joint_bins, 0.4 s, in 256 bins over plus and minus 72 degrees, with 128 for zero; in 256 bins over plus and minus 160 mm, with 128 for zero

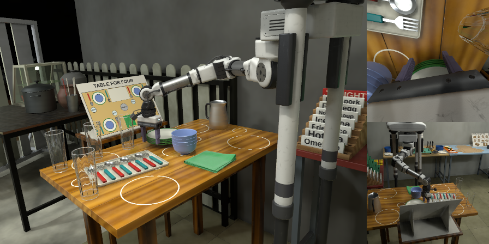R joints 30 90 -106 80 -88 74 -54, 820 94 783, 0 0 -100, 97 24 0, 70. Torso joints 635. Base. Camera -231 838 1216, 71 -65 -27, -68 -73 -5

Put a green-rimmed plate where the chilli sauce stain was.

131 126 126 125 127 126 122 162 128 128 128 128
